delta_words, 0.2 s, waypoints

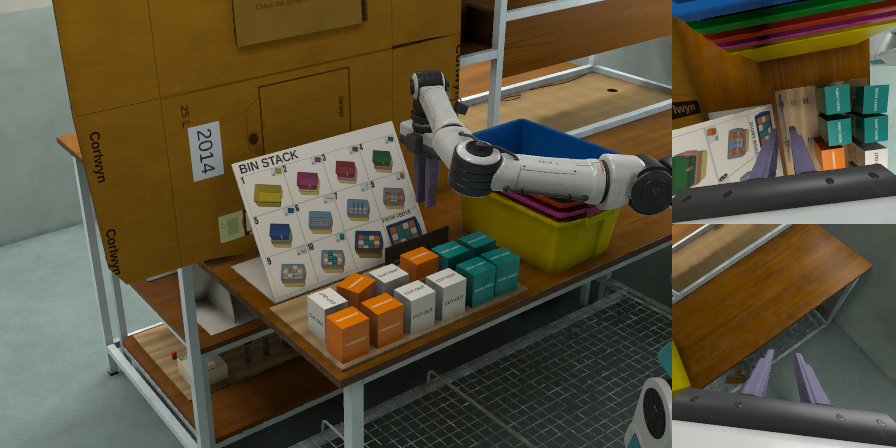R 1085 661 1854, -12 89 44, 97 20 -13, 38. L 183 822 1728, 1 100 1, 58 0 -82, 20. Base. Camera 1869, -1 45 89, 100 2 0

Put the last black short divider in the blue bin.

R up 1 tipaway 0 L left 14 down 30 near 8 tipleft 1
